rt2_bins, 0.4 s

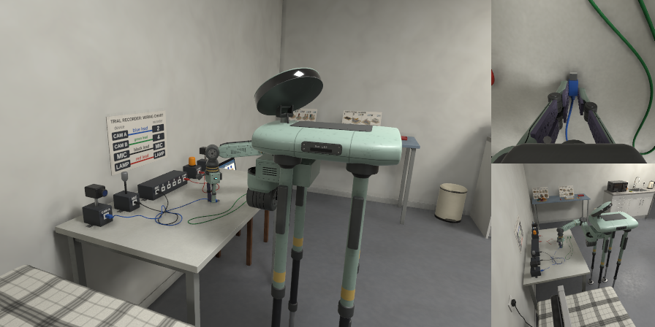R 571 -194 23, 0 0 -100, -76 65 0, 15. Base. Camera -160 1100 598, 38 -89 -25, -92 -40 2

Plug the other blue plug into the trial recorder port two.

0 145 126 153 127 129 178 239 128 128 128
